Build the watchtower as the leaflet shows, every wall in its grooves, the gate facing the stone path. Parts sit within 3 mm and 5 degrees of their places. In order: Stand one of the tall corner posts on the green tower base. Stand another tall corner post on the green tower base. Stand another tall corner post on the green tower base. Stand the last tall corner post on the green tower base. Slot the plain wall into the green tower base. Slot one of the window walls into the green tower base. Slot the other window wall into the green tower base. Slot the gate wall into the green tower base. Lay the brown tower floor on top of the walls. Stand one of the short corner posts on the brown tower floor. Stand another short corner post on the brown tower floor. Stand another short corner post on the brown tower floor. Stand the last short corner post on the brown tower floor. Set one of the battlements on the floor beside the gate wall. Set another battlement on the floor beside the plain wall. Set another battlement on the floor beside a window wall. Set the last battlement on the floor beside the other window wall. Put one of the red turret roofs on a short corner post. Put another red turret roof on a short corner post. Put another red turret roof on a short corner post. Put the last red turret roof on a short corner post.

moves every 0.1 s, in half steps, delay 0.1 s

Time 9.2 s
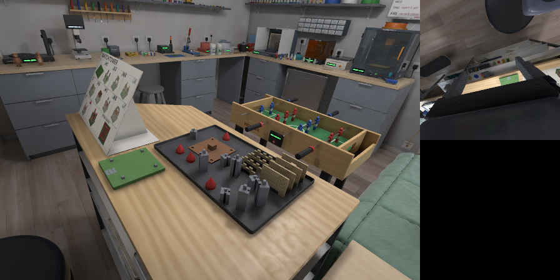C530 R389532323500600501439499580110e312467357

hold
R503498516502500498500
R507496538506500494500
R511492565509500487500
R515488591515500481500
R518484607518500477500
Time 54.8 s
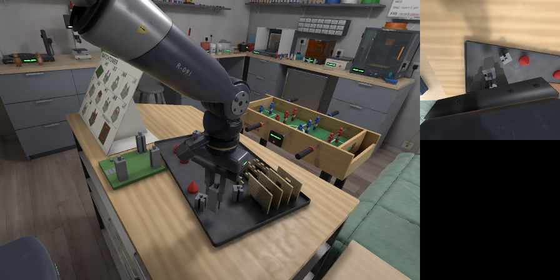C530 R508588344499600500419499559023e457477301

R425442544500506502500
R411462551500508502500
R406476553500508500500
R404488555500508500500
R404496555500510502500
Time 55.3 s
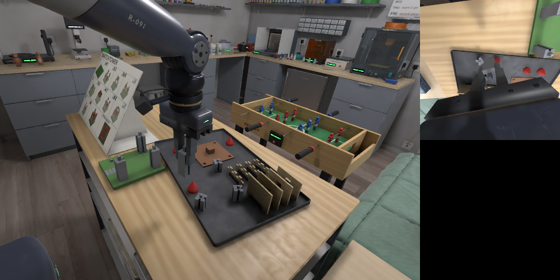C530 R488574356500600500424500564023e443472298

R406500555500510502500
R406500555502508502500
R406498555502508502500
R406500553500508502500
R404504555500508502500
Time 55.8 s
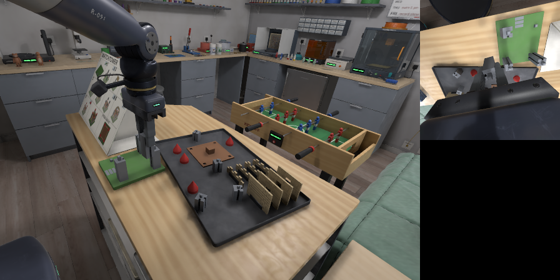C530 R462573371500600500429500571023e436472302

R406510555502508502500
R406520555502508500500
R411532551500508500500
R429550541500506502500
R448564530502506502500
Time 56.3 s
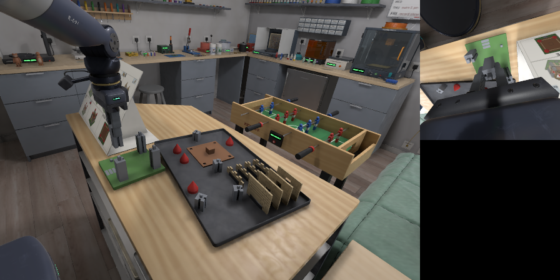C530 R436577385500600499435501576023e429476313

R469564518
R488548507
R498526500
hold
hold
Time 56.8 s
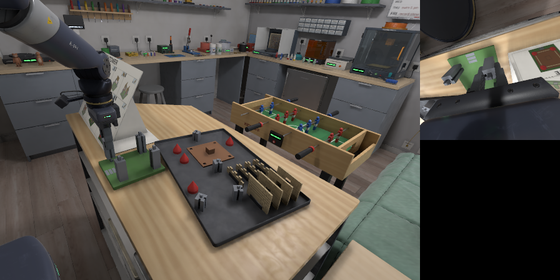C530 R429591390500600500437500578023e427481323

hold
hold
hold
R504498498
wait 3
R500502498
R500504498498502500500
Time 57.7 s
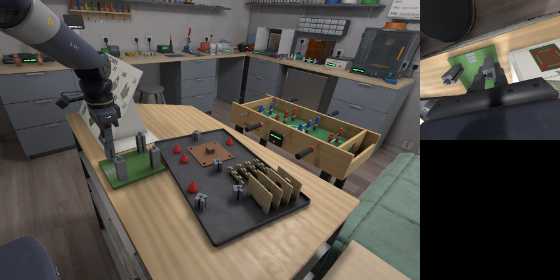C530 R429591390500600500437500578023e427481323

R498506498
R500508498500500500500
R500508498
R502508498
R500508498
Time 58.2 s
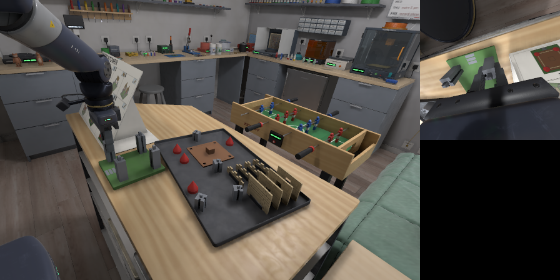C530 R429593390500600499437501578023e427482324

R500508498
R500506498
hold
hold
hold
R502498498500500500512
